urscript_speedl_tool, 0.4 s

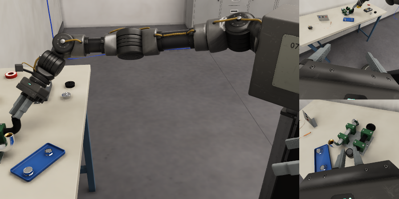R -449 611 909, -52 62 -59, -75 0 66, 23. L 269 419 480, -75 54 38, 54 18 82, 110. Camera 717, 0 52 85, 100 -1 0

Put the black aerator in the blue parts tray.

speedl(in_tool([0.002, -0.003, 0.004, -0.01, 0.00, 0.02]), a=5) # right
rq_move(177) # right
speedl(in_tool([0.000, 0.000, 0.000, 0.00, 0.00, 0.00]), a=5) # left
rq_move(0) # left
